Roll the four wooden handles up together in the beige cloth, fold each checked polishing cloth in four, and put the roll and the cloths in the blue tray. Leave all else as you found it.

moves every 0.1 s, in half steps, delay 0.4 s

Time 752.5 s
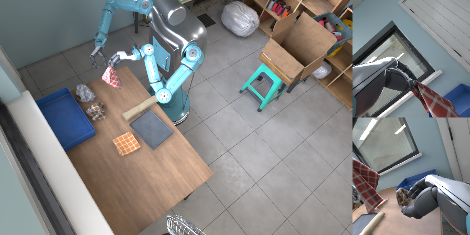C560 R418835528556534424422491439033t515523624i521571626m504571625e427798645 L445782486433564461552577537000t516451622i522441625m504456621e521815464

hold
hold
hold
hold
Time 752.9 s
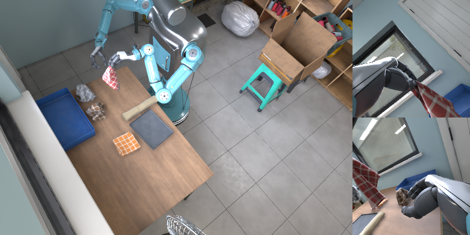C560 R418835528556534424422491439033t515523624i521571626m504571625e427798645 L445782486433564461552577537000t516451622i522441625m504456621e521815464

hold
hold
hold
hold
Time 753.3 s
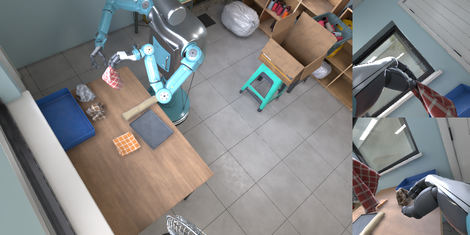C560 R418835528556534424422491439033t515523624i521571626m504571625e427798645 L445782486433564461552577537000t516451622i522441625m504456621e521815464

hold
hold
hold
hold
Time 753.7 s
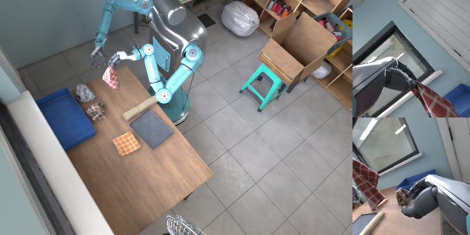C560 R418835528556534424422491439033t515523624i521571626m504571625e427798645 L445782486433564461552577537000t516451622i522441625m504456621e521815464

hold
hold
hold
hold
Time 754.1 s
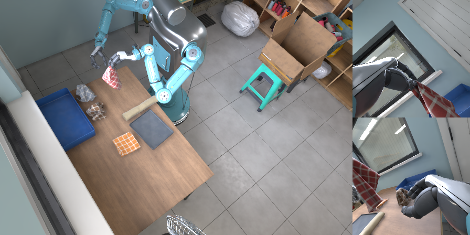C560 R418835528556534424422491439033t515523624i521571626m504571625e427798645 L445782486433564461552577537000t516451622i522441625m504456621e521815464

hold
hold
hold
hold
